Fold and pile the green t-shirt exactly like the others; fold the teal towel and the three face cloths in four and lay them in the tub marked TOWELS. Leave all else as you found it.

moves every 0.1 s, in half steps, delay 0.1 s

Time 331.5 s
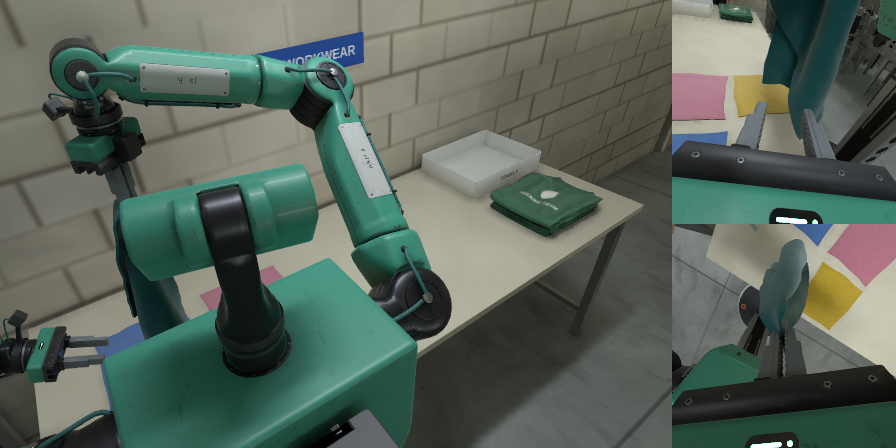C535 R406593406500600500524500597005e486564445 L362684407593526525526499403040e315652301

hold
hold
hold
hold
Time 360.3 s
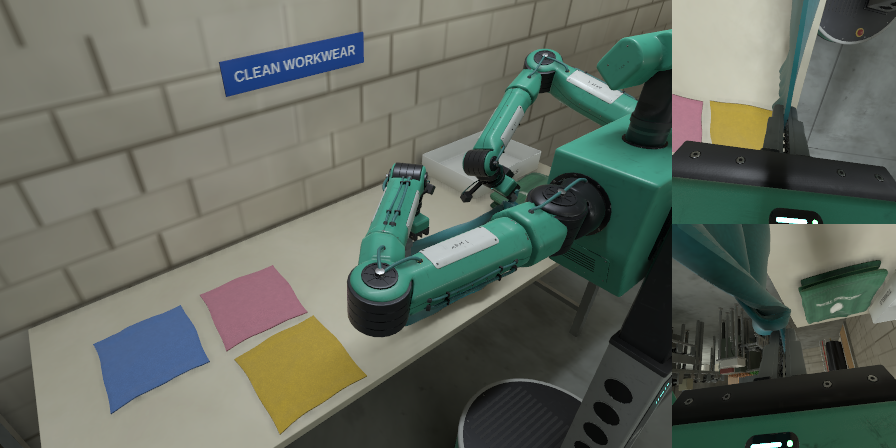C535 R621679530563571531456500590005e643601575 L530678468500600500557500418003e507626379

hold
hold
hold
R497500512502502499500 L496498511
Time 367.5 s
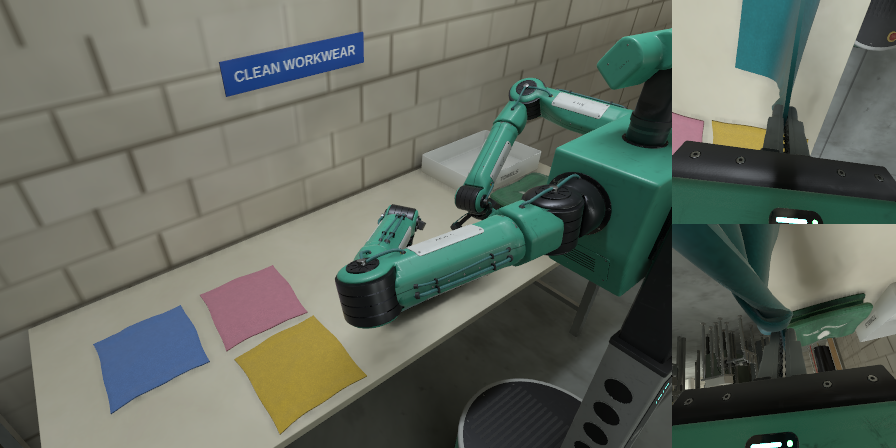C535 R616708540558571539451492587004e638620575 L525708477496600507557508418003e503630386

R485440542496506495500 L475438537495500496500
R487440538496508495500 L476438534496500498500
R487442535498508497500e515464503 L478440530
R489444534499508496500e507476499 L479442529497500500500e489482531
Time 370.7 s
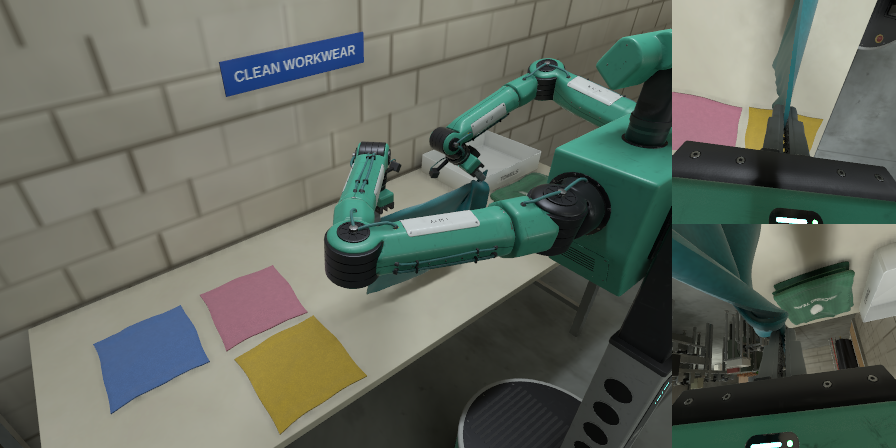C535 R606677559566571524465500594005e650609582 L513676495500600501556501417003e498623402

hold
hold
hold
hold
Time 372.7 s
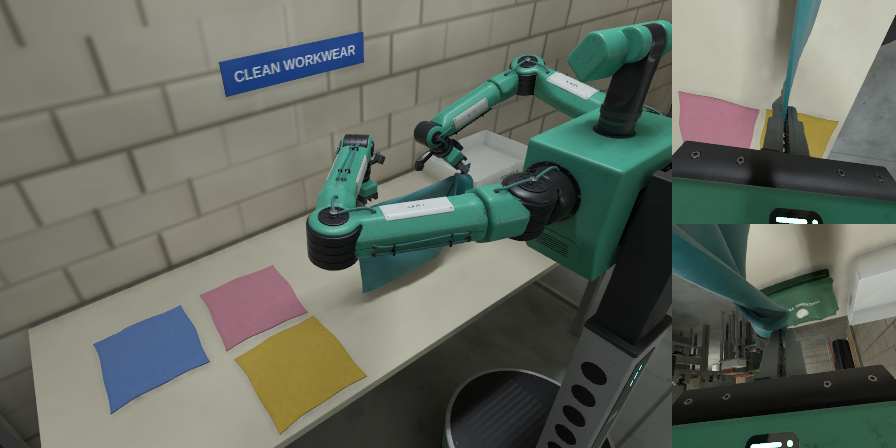C535 R594678574565571525465500594005e639609597 L502677510500600501557500418003e488623417

L503496490 B530500501
B518500501
hold
hold
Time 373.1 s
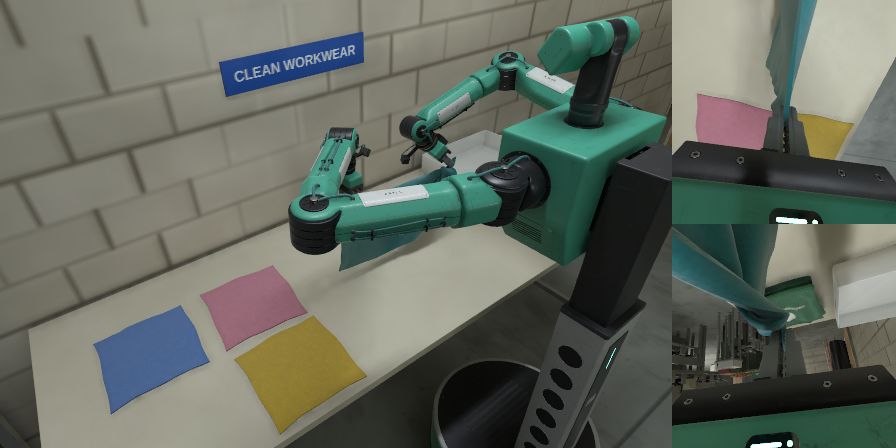C535 R587678585565571525464500593005e631609608 L494676520500600501557500418003e480623427

hold
hold
hold
hold
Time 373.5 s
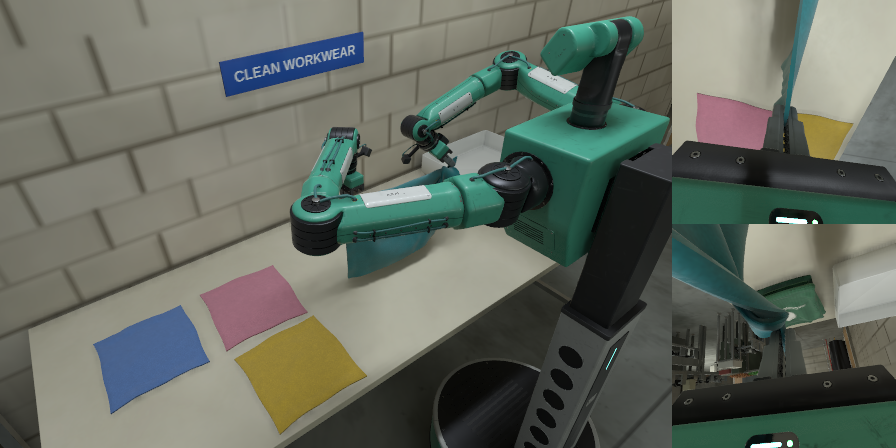C535 R587677584565572525464500593005e631609608 L495676519500600501557501418003e480623427

hold
hold
R505498496500500500500 L505496496500500500500
R503498500 L503498500
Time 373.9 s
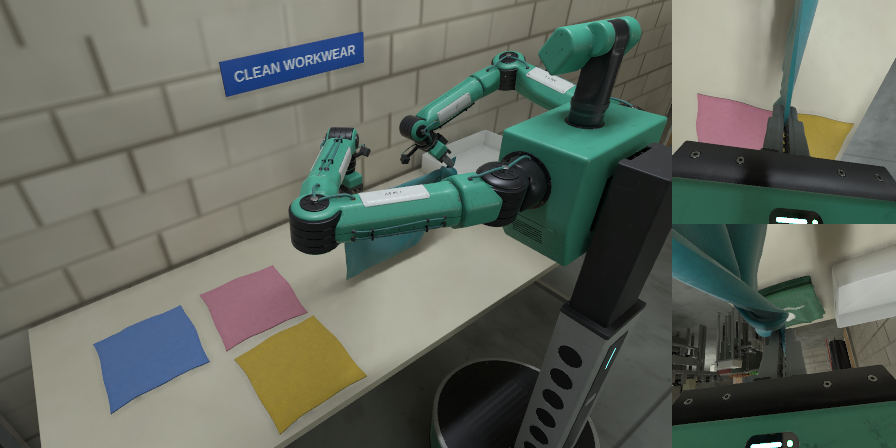C535 R587677585565571525464500593005e631609608 L495676520500600501557501418003e480623427

R502502509502504499500 L495502506
R498506517502510499500 L490506513
R492510522500516497500 L486508521
R488512527500520497500 L481508528
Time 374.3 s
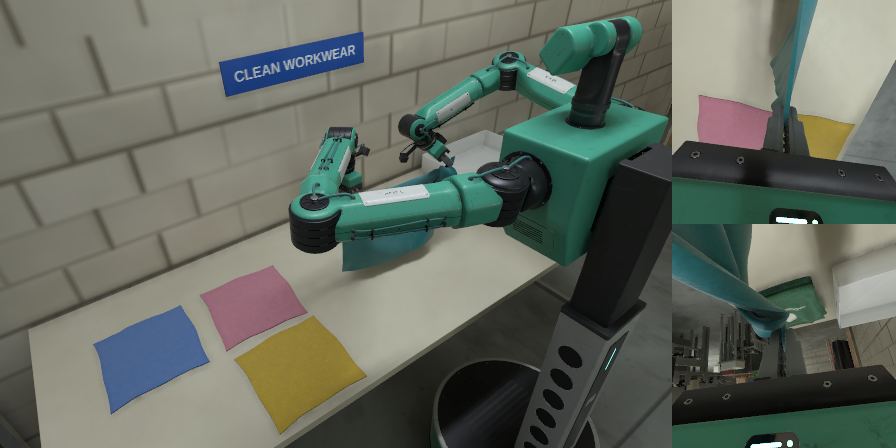C535 R586677586566572523467500594005e631610608 L494677522501600501557500418003e480623429

R486512531500520497500e489514496 L479508529
R486512531502520499500e484508492 L480508530500500503500
R488510527503518498500 L481508528
R490508523503516498500 L484508522
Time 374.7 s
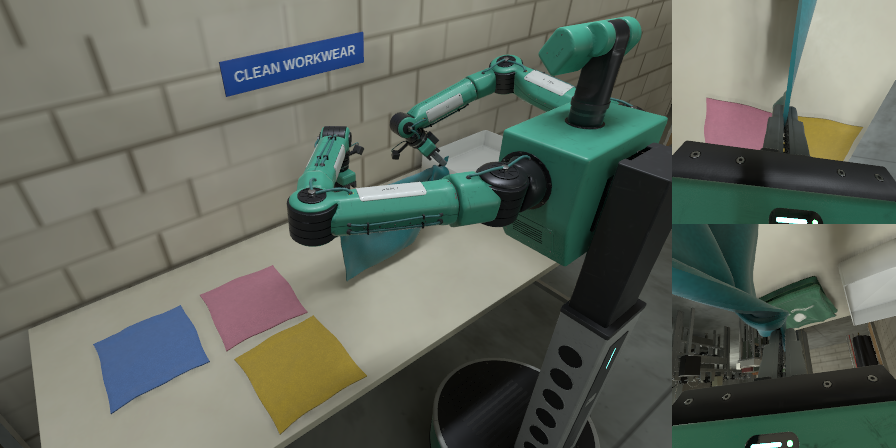C535 R581680592569571512483501598005e628612607 L489679529500600501557500418003e478623436

R495506514502510499500 L490504513498500501500
hold
L500500497
R507500499502502499500
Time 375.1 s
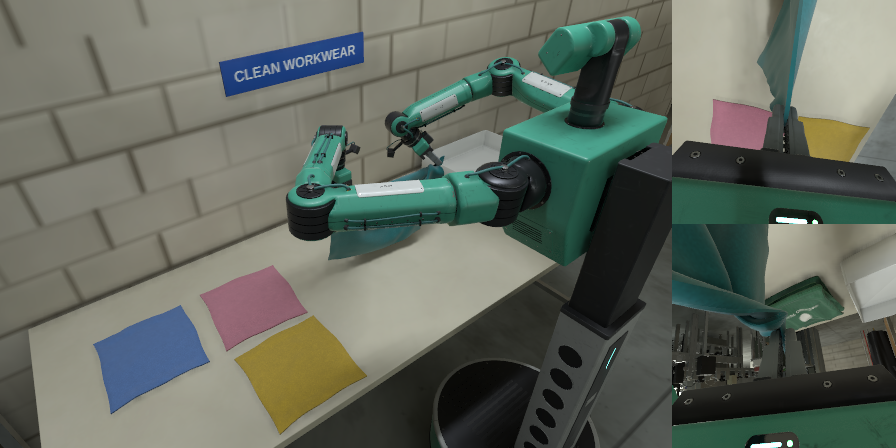C535 R579681595570571508488500599005e628613607 L488680532500600500556500417003e478623439

hold
hold
hold
hold
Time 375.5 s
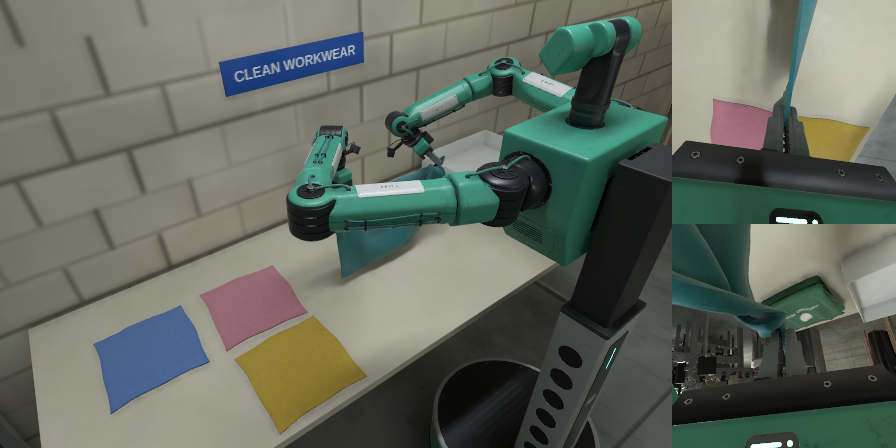C535 R579681595570571508489500599005e628614607 L488680532500600501556500417003e478623439

hold
hold
R506500501
hold
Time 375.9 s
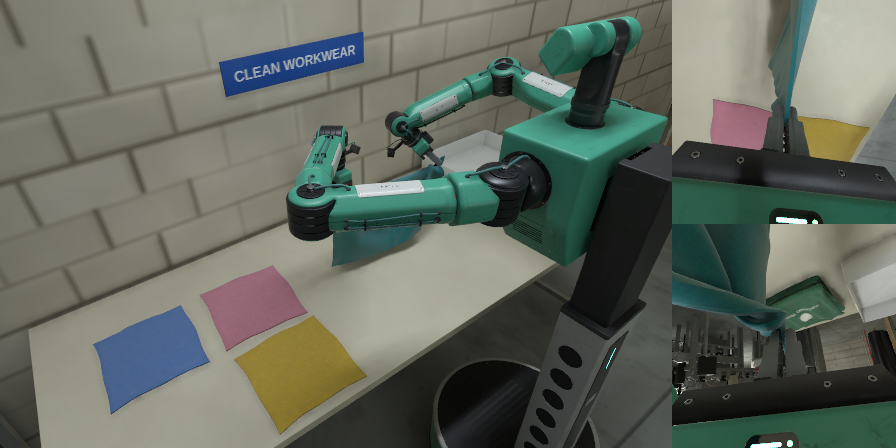C535 R579681595570571508489500599005e628614607 L488680532500600500556500417003e478623439

hold
hold
R511510494502496499500 L506510488
R515520486502492499500e495502496 L511522481
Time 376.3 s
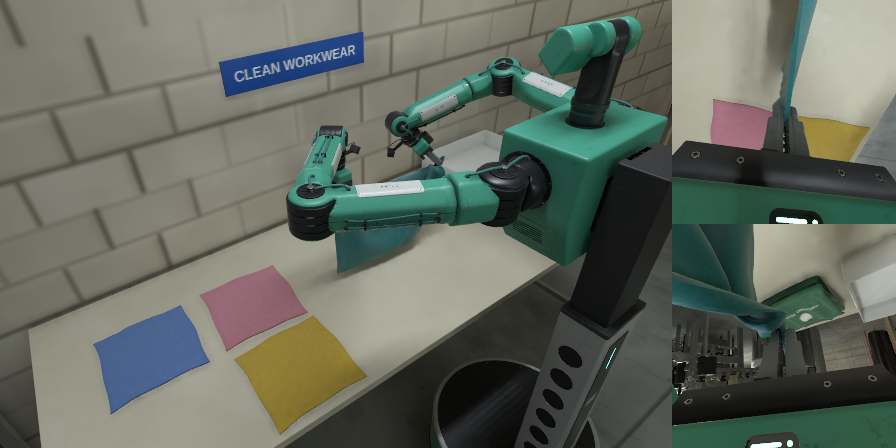C535 R579681595570571508489500599005e628614607 L488680532500600500556500417003e478623439

R518526481502492499500e489496493 L516530475
R518528481503492500500e492492493 L516532472501498502500
R521530478503490500500e494498495 L520534470502498503500
R523532474504490502500 L521534468502500503500
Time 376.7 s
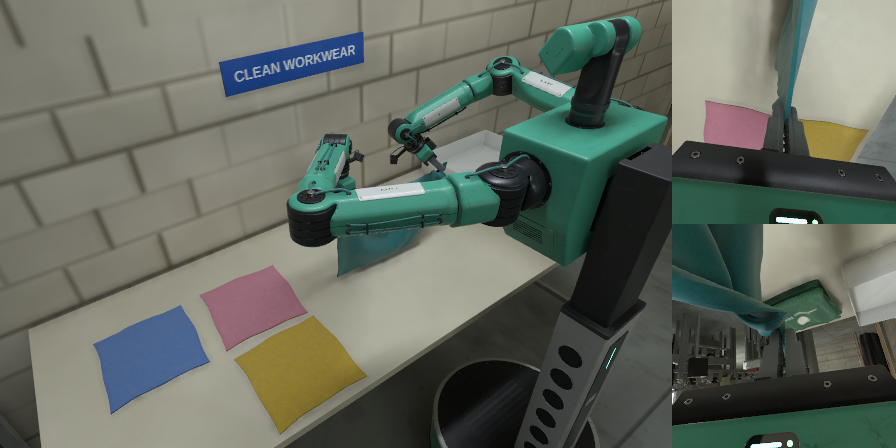C535 R582686592569571512483500598005e627612606 L490685528500600501557501418003e479625435

R526534472507492502500 L523534467504500505500
R527534469507492502500 L523534467506500505500
R527536466507492502500 L525536463506498505500
R529538465507490502500 L525538460506498505500
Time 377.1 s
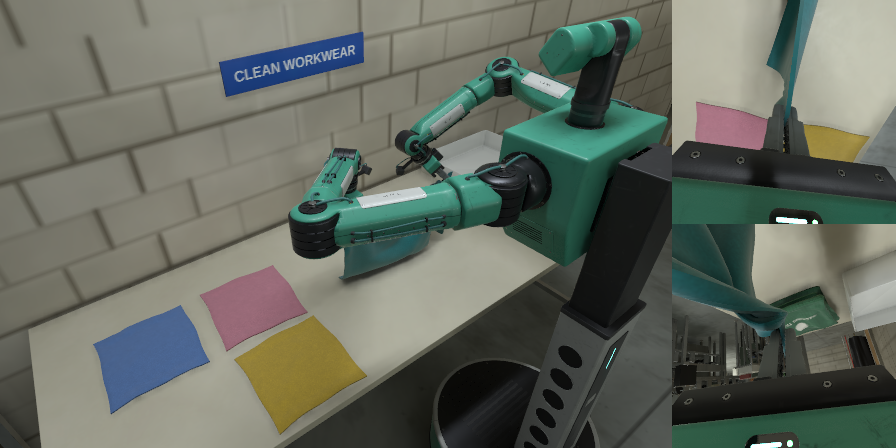C535 R586693586567572519476496597004e627614606 L495693522497600505556506418003e480627428

R530538464510490503500 L527538459506500505500
R532540463511490504500 L528538458506500505500
R532542460508490504500 L528540458508500507500
R532542460508490504500e481516489 L530542457508500507500
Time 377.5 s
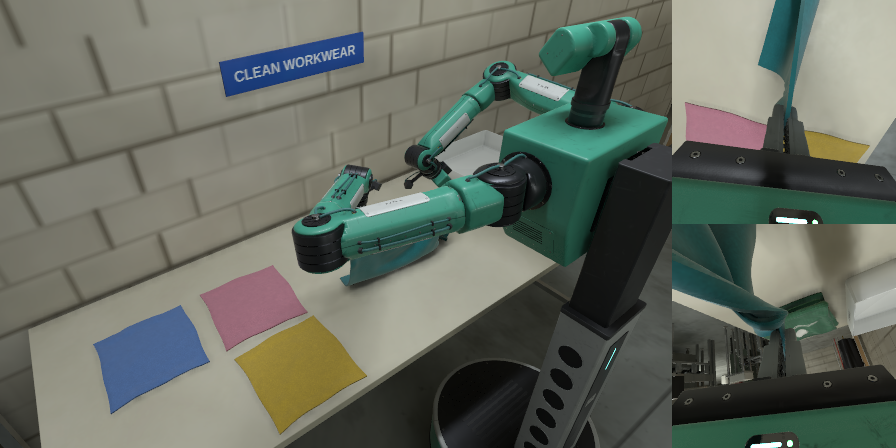C535 R592702577563572529469489594004e624618605 L501702513493599510556512418003e484630417

R534542459511492504500 L530542457508498507500
R535544457512492506500 L530542457511498507500
R535544457511492507500 L530542457511500507500
R534544456511492507500 L530544454509500508500
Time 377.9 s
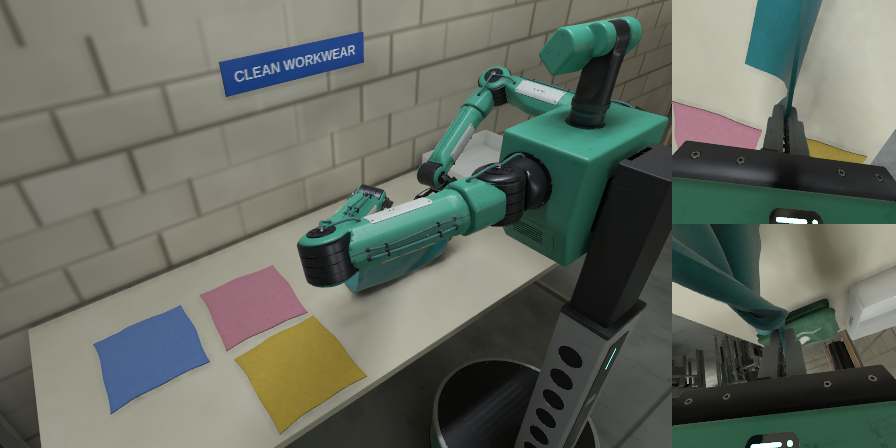C535 R597710569559572537464482592004e621620603 L506710505489598516556519419003e486631410

R533544457512492509500 L531544455510500510500
R534546459510494510500 L530544457512500509500
R534544459510496510500 L528542458511500507500
R535544457510496510500e480548480 L529542460511500507500
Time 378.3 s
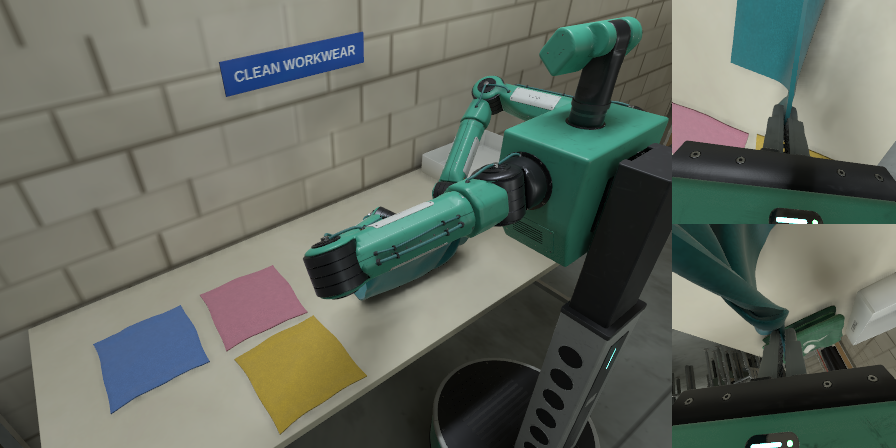C535 R603719561552573545461473588004e616627599 L512720496484596523555528421003e490631403

R532544460510496513500e485552484 L529542460512500509500
R531544461510498513500 L528542461512500509500
R531542461510500513500 L526540462511500507500
R530538464509500511500 L526538462511500507500
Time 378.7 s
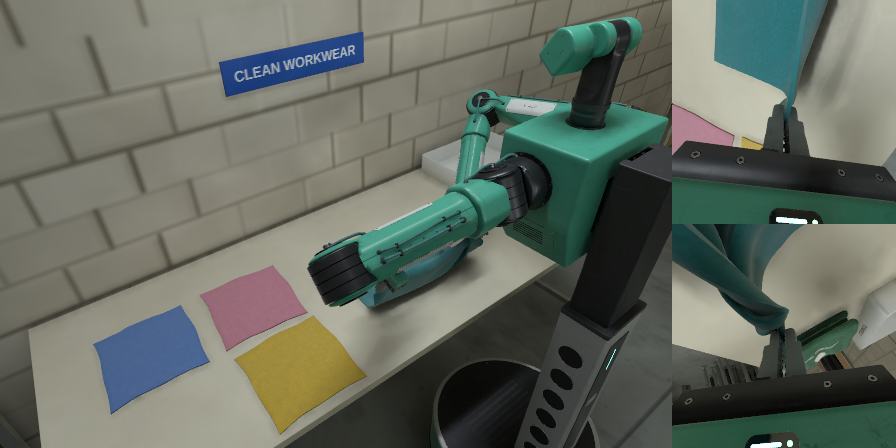C535 R609728552544574551462464585004e612636595 L517729488479593531553537424003e492632400

R529538465507498512500 L525538463509500508500
R529538465508498514500 L524538466509500508500
R527536466508500514500 L524536469509500508500
R525532470507500512500e498552481 L522532470511500507500
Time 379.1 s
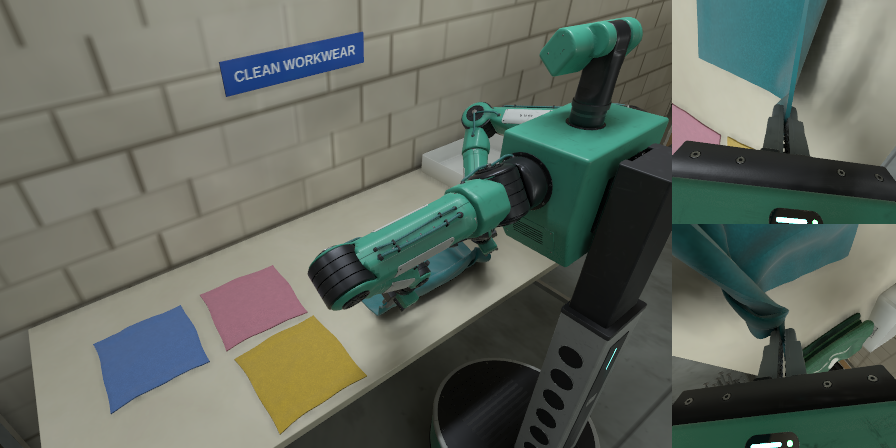C535 R614736545537575556464456582004e608645589 L522737481474589537551545427003e492634400

R524530472507500509500e501554482 L522530470509500505500
R525530473507502509500e497548477 L521530471508500507500
R522528476506502511500e505552481 L520528474506500505500
R520526477506500511500e516560488 L519526475508500504500
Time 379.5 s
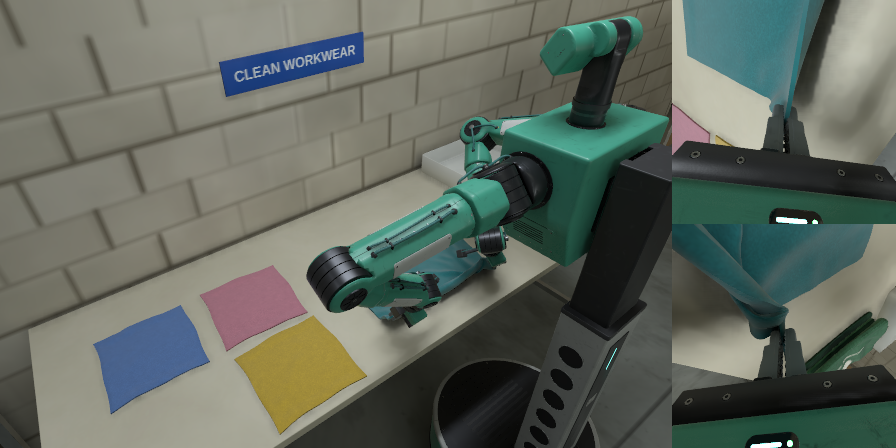C535 R618743539531574559468449580004e607655584 L526744476470585543549552430003e491638403

R518522478506500508500e511550484 L517522477506500505500
R518520481506500508500 L517518479506500505500e501520502
R513512487 L512510486
L507504492
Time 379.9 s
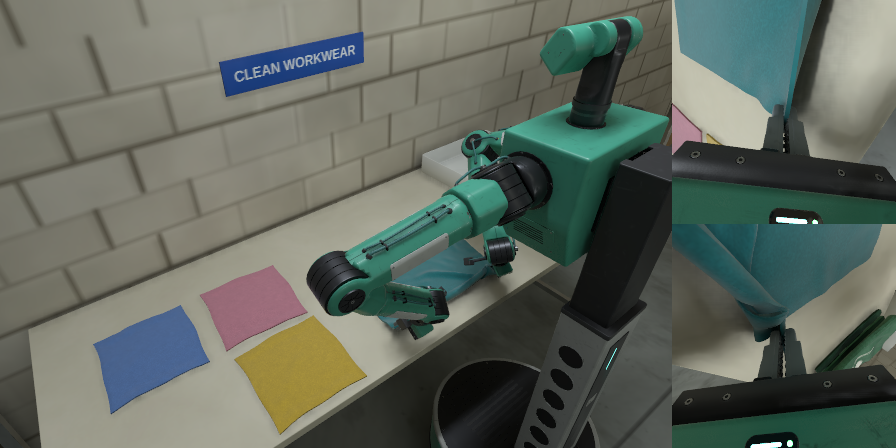C535 R621748535526574562471445578004e609665581 L529749472467582547547557433003e490643405

hold
hold
hold
R504500499500500500520 L503498498500500500521
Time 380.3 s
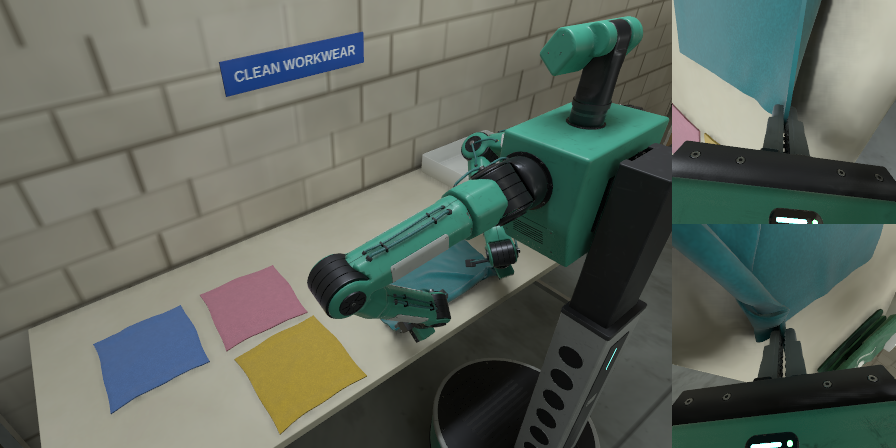C535 R621749534525574562472444578004e609665581 L529750471467582547547557433003e490644405

R503496498 L504494495
R504492495 L504490495
R500488490 L508488494
R499484486 L509484493
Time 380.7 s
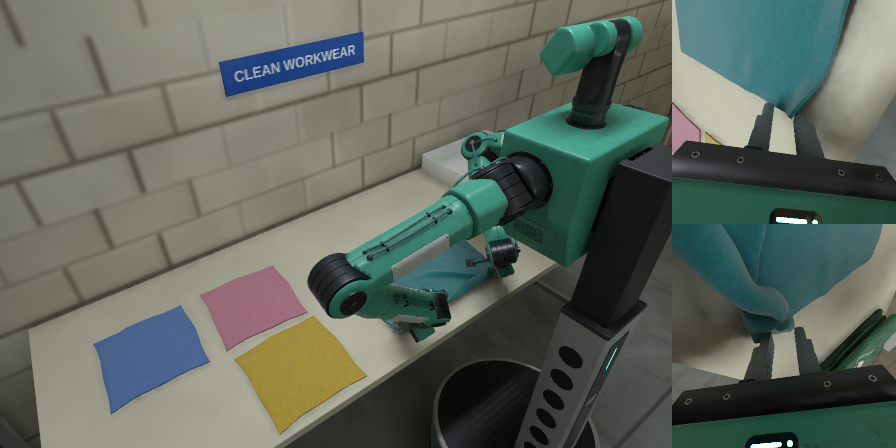C535 R621748534525574562471444578024e608665581 L529749471467582547547557433024e491643404

R495476481 L511480489
R493470475 L509478485
R491464472 L504476482
R492464473500502500500 L496476478
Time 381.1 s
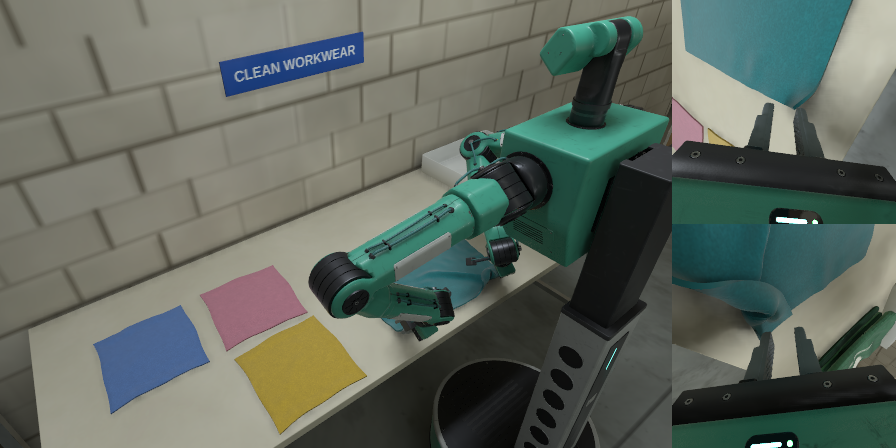C535 R620743530525574562472444578024e606664579 L530746468467582547547557433024e492640402

R496474488496506505500 L485484481496502498500
R500486503493512508500 L477490487492502496500
R501490512490516510500 L470492490489500493500
R501490512489518511500 L464492490488498491500
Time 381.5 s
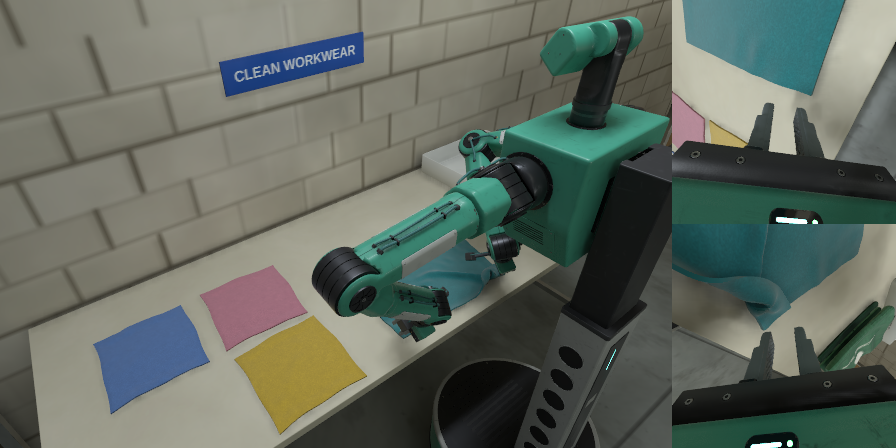C535 R618738527525576559477445580024e606662580 L527742465469584545547555431024e494632396

R500490513485520514500 L462492487488500491500
R498488514487522515500 L458490485485500491500
R499488516485522517500e549490553 L454488490484500489500
R499486516483524518500 L452486497484500489500
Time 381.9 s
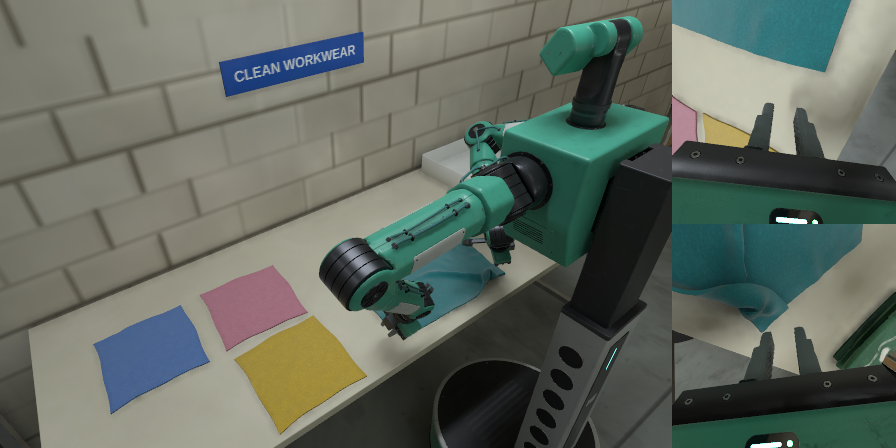C535 R618736530525584548494452588024e613659589 L518741462474590536551544426024e499623390

R498486517483524518500 L452482507484500489500
R498484517482524516500 L454480513483500488500
R498484517482526516500 L455480517483498488500
R498484517483526518500 L457480523483498488500
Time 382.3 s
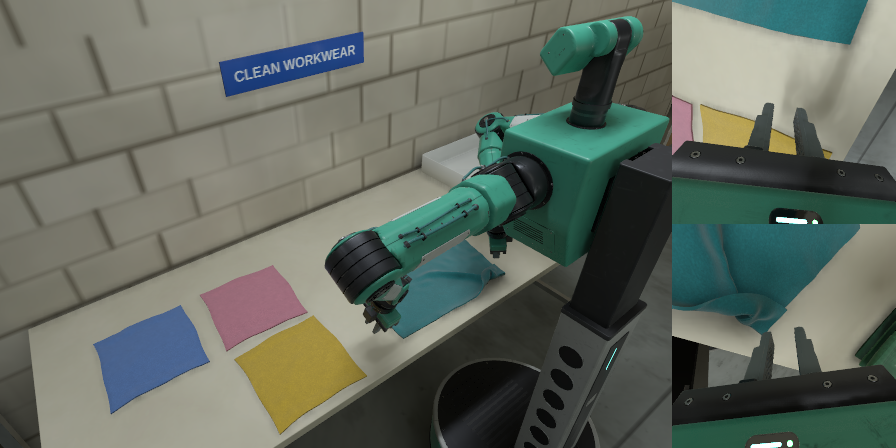C535 R617733533521592532516464592024e625656601 L508738463482595525554531421024e501617388

R496484518483526518500 L459478529484500489500
R498486517483524518500 L462478529484500489500
R498486517483524518500 L466480529486500488500
R498486514484522515500 L469480529487500490500
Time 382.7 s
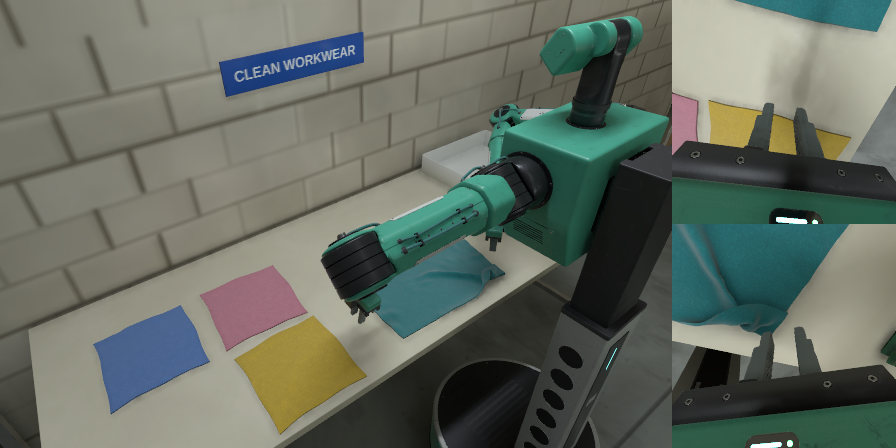C535 R616730536513598517537479590024e641654610 L498733469490599513556516419024e499619390

R497486512487520513500 L472482526488500491500
R497488512488518514500 L473482524489500493500
R499488511489516511500 L476484521491500495500
R502490509490514510500 L482486519491500495500
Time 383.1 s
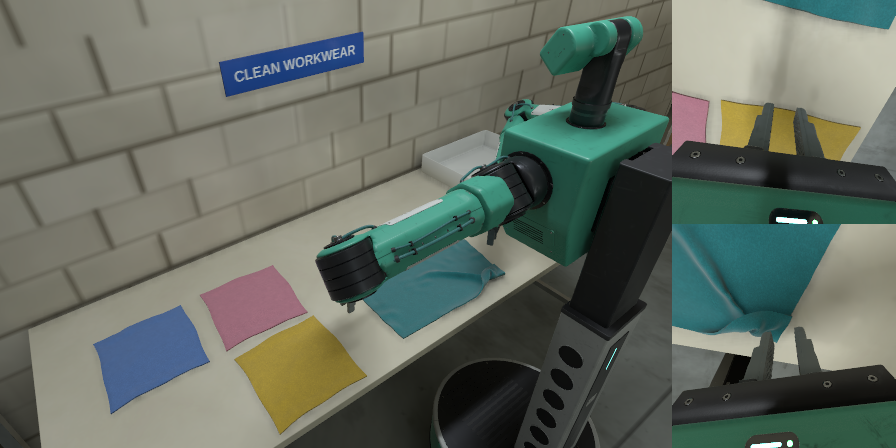C535 R615727539504600505553494585024e655652616 L491730475497600504557505418024e496624394

L489492511
R501498502 L497496502
R502498499500500500500
hold
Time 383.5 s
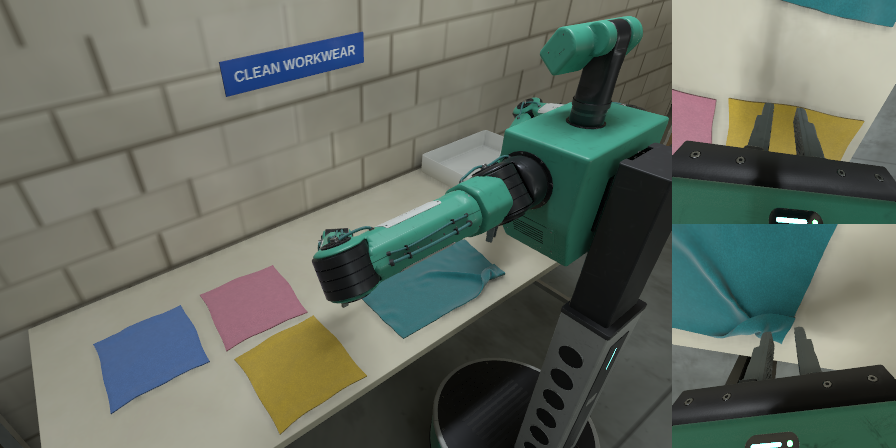C535 R615726540500600500558500582024e661652617 L488728478500600500557500418024e494627396

R503500500500502500522 L506498501500500500522
R503502500500508500500 L511498504
R501502502500514500500 L513500507
R500502500500518500500 L516500508
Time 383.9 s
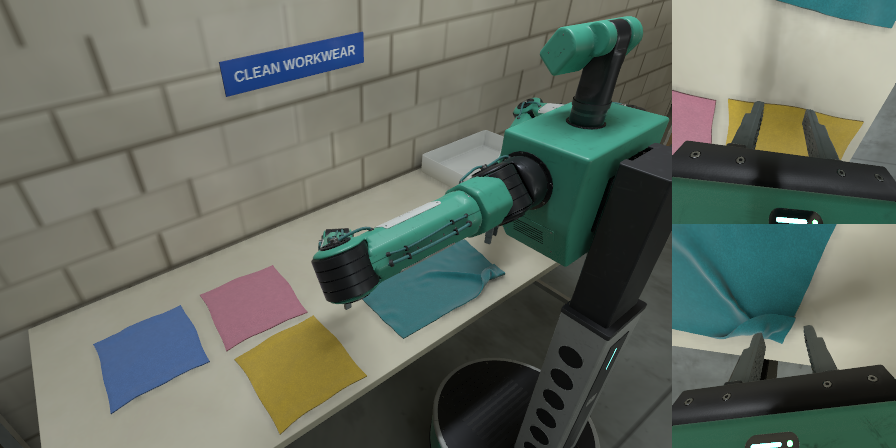C535 R615726540500600500560500580046e661653617 L489728478500600500557500418046e494627397

R500502500500520500500 L519500511
R500502500500522500500 L521500511
R501502502500524500500 L521500511
R501502502500524500500 L523500513
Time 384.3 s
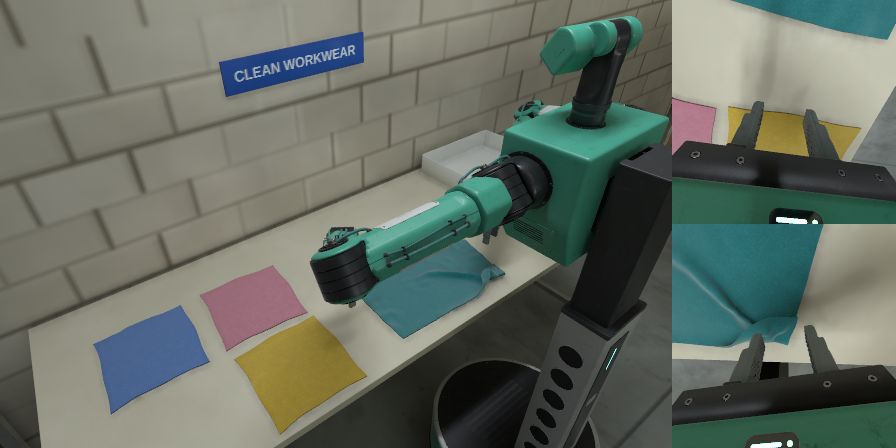C535 R614726541500600500571500570046e663655617 L492729480500600500557500418046e493629398

R498502501500526500500 L524500514
R498502501500528500500 L524500514
R500502500500528500500 L525500513
R500502500500528500500 L527500515
